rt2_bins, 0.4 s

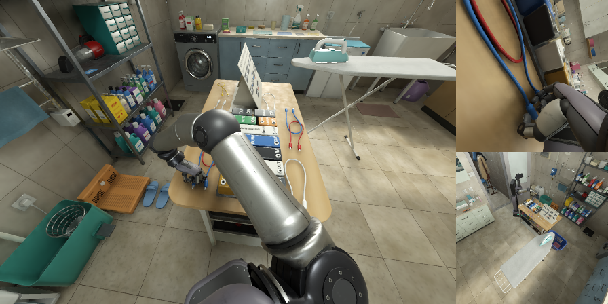R 454 -71 759, -26 14 -95, -57 -82 3, 14, tips 14 21 90, 14 58 91, 5 36 62, -8 34 56. Base. Head -28 48. Camera 121 -38 1286, 59 -32 -74, -47 -88 0

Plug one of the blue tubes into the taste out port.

0 128 128 129 128 128 128 240 129 132 128 129 122 128 128 128 128 128 128 128 128 128 128 128 128
